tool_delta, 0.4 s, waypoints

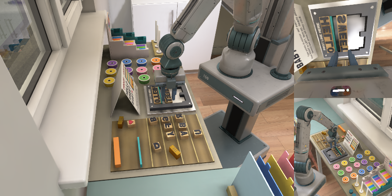R 74 581 678, 0 100 0, 100 1 10, 31. Base. Camera 633, -1 65 76, 100 2 0

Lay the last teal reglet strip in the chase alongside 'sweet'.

R434459492500500499490 B500500500
